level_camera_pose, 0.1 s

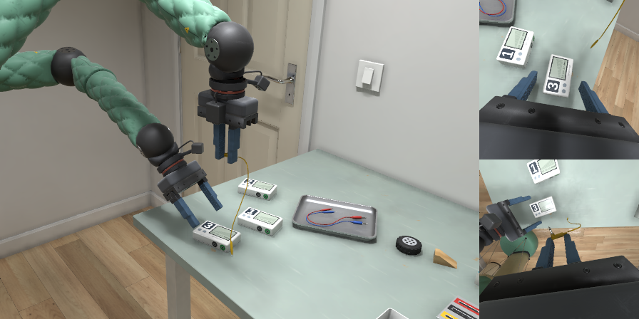R -15 338 775, 0 100 0, 80 0 -60, 21. L -61 529 865, 60 71 -37, -53 0 -85, 82. Camera 592, 1 41 91, 100 -3 0
R496584444500600500580500440021 L485632466560571463447500415082

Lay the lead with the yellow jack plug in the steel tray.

R508581451500600500582500443009 L479626473560571463447500415082
